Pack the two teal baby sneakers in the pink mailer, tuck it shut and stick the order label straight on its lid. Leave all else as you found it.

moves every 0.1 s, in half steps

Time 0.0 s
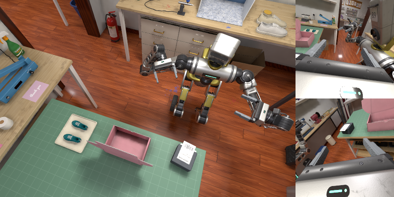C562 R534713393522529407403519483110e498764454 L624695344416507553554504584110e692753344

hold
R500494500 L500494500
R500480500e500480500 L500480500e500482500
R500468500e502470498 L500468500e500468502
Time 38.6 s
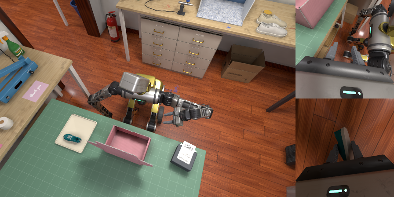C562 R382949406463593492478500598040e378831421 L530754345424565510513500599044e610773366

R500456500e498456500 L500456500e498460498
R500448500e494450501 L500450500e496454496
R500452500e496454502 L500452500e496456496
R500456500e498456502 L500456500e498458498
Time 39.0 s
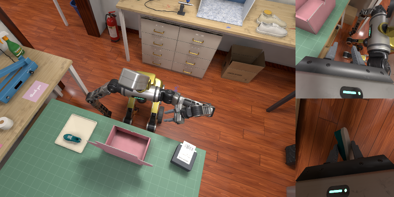C562 R382938406463593492478500598040e377821421 L530743345424565510514500599044e609764365

R500458502e500458500 L500458500e500458500
R500458502e500458500 L500458500e500458500
R500458500e500458500 L500458500e500458500
R500458500e500458500 L500458500e500458500
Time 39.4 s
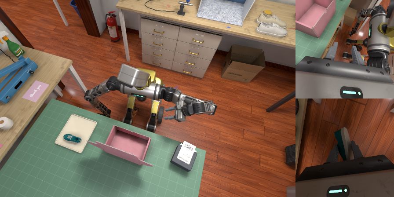C562 R382929406463593492478500598040e377811421 L530734345424565510513500599044e609754365

R500460500e502460500 L500460500e502460502
R500460500e500460500 L500460500e502458502
R500462500e500462500 L500462500e500460500
R498462500e500462500 L500462500e500464500
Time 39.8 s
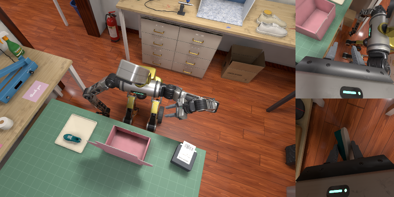C562 R382920406463593492478500598040e377802421 L530725345424565510513500599044e609745365

R500460500e500460500 L500460500e500462500
R500460500e500460500 L500462500e500460500
R500460500e500460500 L500462500e500460500
R500460500e500460500 L500460500e500460500
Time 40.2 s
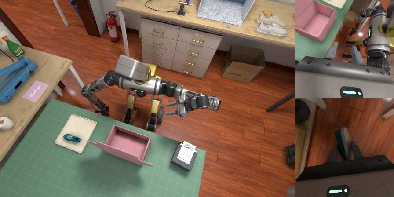C562 R382911406463593492478500598040e377793421 L530716345424565510514500599044e609736365

R500460500e500460500 L500458500e500460500
R500460500e500460500 L500460500e500460500
R500460500e500460500 L500460500e500460500
R500460500e500460500 L500460500e500460500
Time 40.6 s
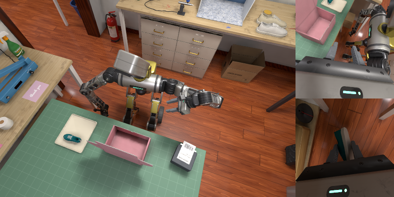C562 R382902406463593492478500598040e377784421 L530707345424565510513500599044e609727365

R500462500e502462498 L500462500e502462502
R500460500e500460500 L500460500e500460502
R500462500e500462500 L500462500e500462502
R500466500e502466498 L500468500e502464502
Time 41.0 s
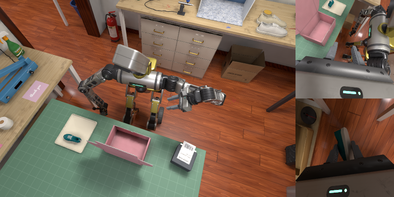C562 R382893406463593492478500598040e377776421 L530698345424565510514500599044e609718365

R500474500e508470497 L500474500e505468507
R500482500e506480499 L500482500e503478506
Re502492500
hold
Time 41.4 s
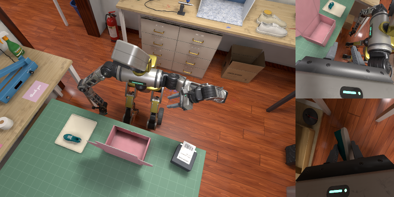C562 R382890406463593492478500598040e378771421 L530694345424565510513500599044e610714367

hold
R500474500498500498500
R500446500496498496500
R498422500493498491500
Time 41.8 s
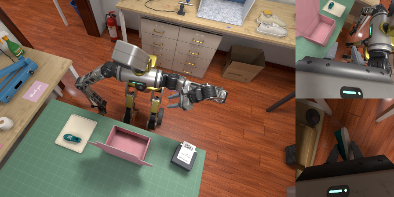C562 R382882406466593490478503597040e374767423 L530694345424565510513500599044e610714366

R500406500491498489500
R504396496489496487500
R511394493488492485500
R517394490486490482500
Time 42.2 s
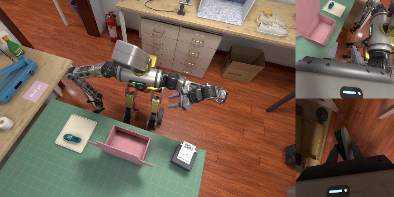C562 R384859405477595480474513596040e365747431 L530694345424565510513500599044e610714366

R524396484484488480500
R530400481480482478500
R534404480480478478500
R534412480480478478500
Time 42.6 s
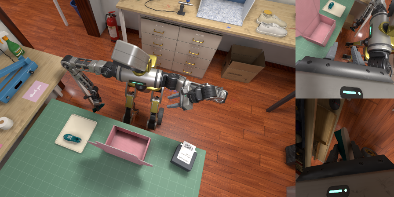C562 R390837401496594465465531589040e363725440 L530694345424565510514500599044e610714366

R532418479480476480500
R532424481480472482500
R530428483482472484500e525444547
R528430485483472486500
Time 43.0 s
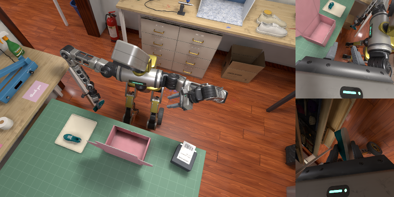C562 R397820397516587454454548574040e367710449 L530694345424565510514500599044e610714366

R528432485483470488500
R526436487483468488500
R524438486483468490500
R524438486483468492500
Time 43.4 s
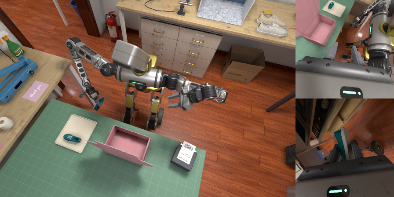C562 R403806394534579449442560555040e376704463 L530694345424565510514500599044e610714366

R522438486483468494500
R519438488484468496500
R519440490484468496500
R517440488484466496500
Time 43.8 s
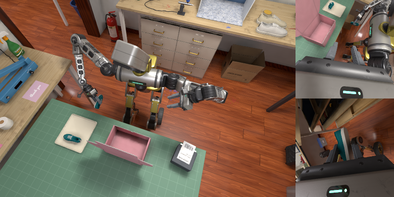C562 R407792392549572450433567531040e382703471 L530694345424565510514500599044e610714366

R515442488484466498500
R515442488484468500500
R517442488484468500500
R516442486484468502500
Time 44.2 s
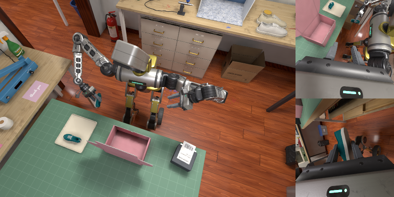C562 R410779389561566456428569505040e385704474 L530694345424565510513500599044e610714366

R514442485483468504500
R516442484483466504500
R516442482483468504500e487524495
R514442477483468506500
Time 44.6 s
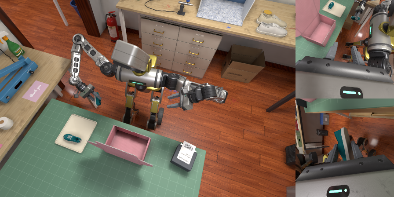C562 R414766385568564464427565478040e383708474 L530694345424565510513500599044e610713366

R517440474483468508500
R521438470485470508500
R526438465485470510500
R529436453483472512500
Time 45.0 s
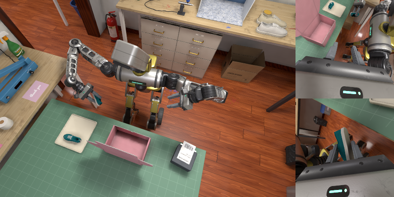C562 R419752378570566473430555453040e376712467 L530694345424565510513500599044e610713366

R534436443482474514500 L500500496
R541440434484480516500 L498508480500500498500
R548446427486488517500 L496518459499500494500
R551454421490496515500 L495528437499500492500
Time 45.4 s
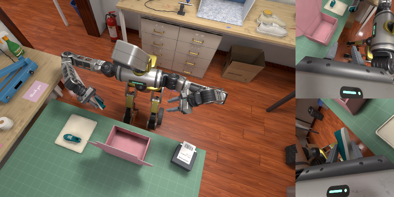C562 R428740363565572475432540439040e364719444 L530697339426567510513500599044e609713364

R555464417492502515500 L493534419499500490500
R559472414494508515500e497526339 L493538411499502490500e484496476
R561478414495514513500e516504349 L494540409497502490500e470494459
R561484416497520514500 L494538409497500488500
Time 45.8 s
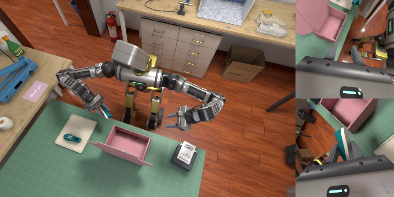C562 R441733344554578467423529443040e363725408 L528705319432573510515500599044e603712356

R561494414501524514500 L492540409497500488500
R563498414501528512500 L491538411497500490500
R563502418501532512500 L494538409497500490500
R561508422503534510500 L492538409497500490500
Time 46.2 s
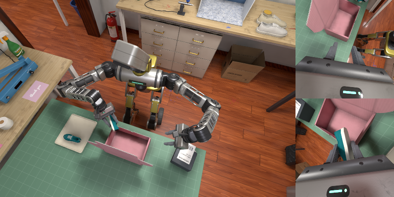C562 R455733326537583458410521462040e375720381 L527714299439578510515500599044e594712345

R558510426505536511500 L492538409497500488500
R554512431505536511500 L492538409497500488500
R549516437505536511500 L491538411497500490500
R544518442505534509500 L479536415497500490500
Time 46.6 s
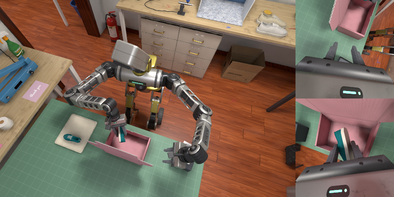C562 R467735311518587453402515489040e392714364 L525723279445583509516499599044e579710335

R542518448507534509500 L468534426497500490500
R537518456507536509500 L463524448497498492500
R532518463507534511500 L469514469497498494500
R527516471509532511500 L482504484
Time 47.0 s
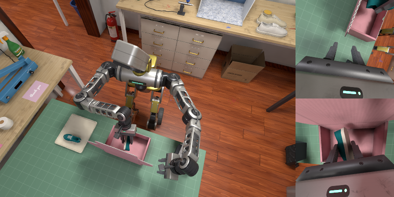C562 R475739301499590456401507515040e410709355 L518728269451587508516500599044e563707329

R523516474509532511500
R518514482507526509500 L500498500
R513508489503518506500
hold
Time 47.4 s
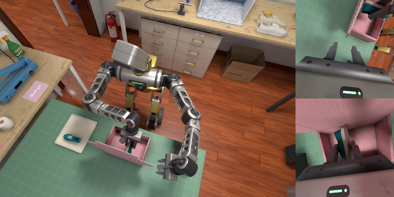C562 R479742298487591461405500533040e423707352 L517727269450587508516500599044e562707329

hold
R500500500
hold
R500504500
R498524500502500498500
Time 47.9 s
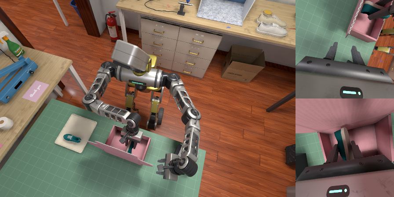C562 R479742298487591461405500532040e423707352 L517727269450586508516500599044e562707329

R496546498504500498500
R494564495506500499500
R496572498506500499500
R496562498506500499500
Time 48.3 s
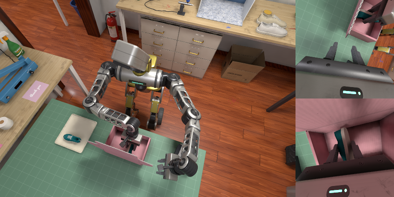C562 R478755297488593465405500533040e422714351 L517727269450586508516500599044e562707329

R496548498504500498500
R498538496
R498532496
R498518498
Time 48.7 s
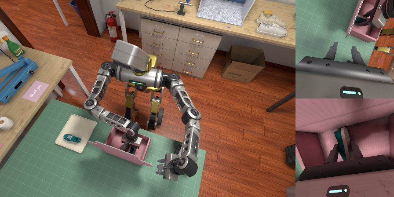C562 R477764296489594467405500533040e421719351 L517727269450586508516500599044e562707329

R500506500500500500518
R500502500
hold
hold
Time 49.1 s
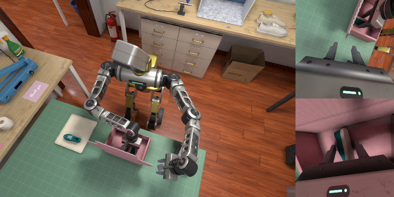C562 R477765296489594467405500532058e421720351 L517727269450586508516500599044e562707329

R500498500
hold
hold
hold
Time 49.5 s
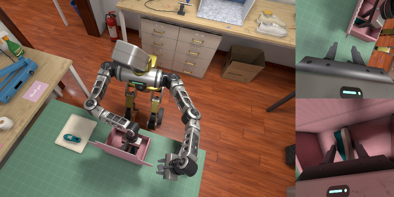C562 R477765296489594467405500533058e421720351 L517727269450586508516500599044e562707329

hold
hold
hold
R500498498
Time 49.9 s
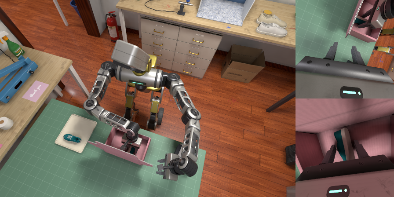C562 R477765296489594467405500533058e421720351 L517727269450586508516500599044e562707329

hold
R500500500
hold
R500496502
R501476506
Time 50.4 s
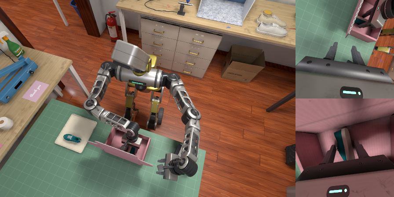C562 R477764296488594467405500533058e421719351 L517727269450586508516500599044e562707329

R503452512
R502426522500498500500
R495412530498494500500
R468430533496482498500
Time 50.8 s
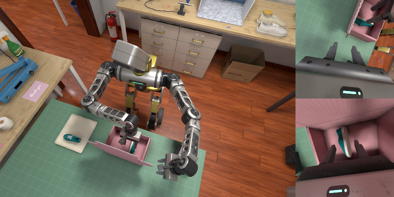C562 R476748302490593465404501529058e420712352 L517727269450586508516500599044e562707329

R442458532494470495519
R428478531492464495500
R426486532492464495500
R426490532492464495500
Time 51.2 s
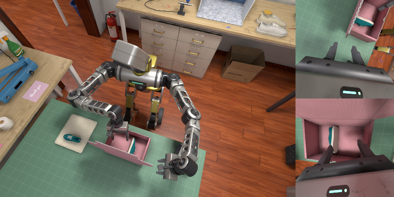C562 R461743309504591459400506502077e399712360 L517727269450586508516500599044e562707329

R426490530492464497500
R426490530492464497500
R426490530492464495500
R427490528492464495500
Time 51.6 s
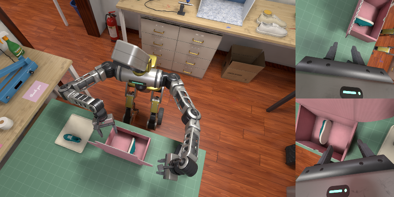C562 R444740316519588456404508474077e379717375 L517727269450586508516500599044e562707329

R427492526492464497500
R425496522492464497500
R426498518492464495500
R426502512492464495500
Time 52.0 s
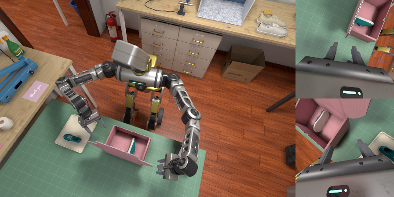C562 R428739320534584458415508448077e368723392 L517727269450586508516500599044e562707329

R425506506492462497500
R426508500492462497500
R424510496492464497500
R424516492492464497500
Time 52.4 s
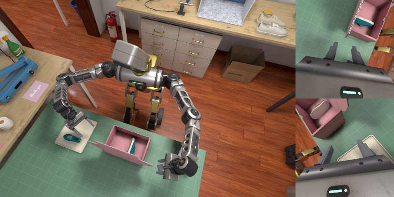C562 R411741320547580464433507426077e364726402 L517727269450586508516500599044e562707329

R425518486490464497500e500508500
R423520484490464497500e503504488
R423522484492462497500
R423520484492462497500
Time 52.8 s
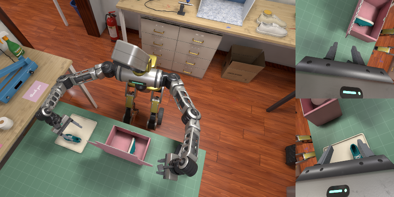C562 R394746317559577475457504410077e365728400 L517727269450586508516500599044e562707329

R427520482492466497500
R443516486492474497500
R461512492494480499500
R478506496
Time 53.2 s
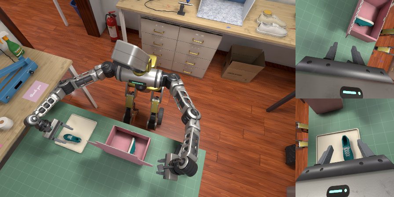C562 R382749314565574482474500403077e369728390 L517727269450587508516500599044e562707329

R494500497500498500500
hold
R500500500
R500504500
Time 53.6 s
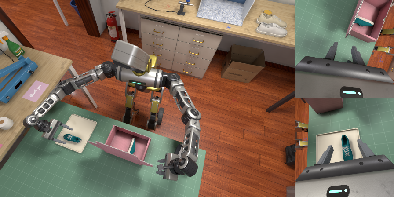C562 R382749314565574483474500403077e370728389 L517727269450586508516500599044e562707329

R508516499
R519528496
R527540495500502500500
R531548495
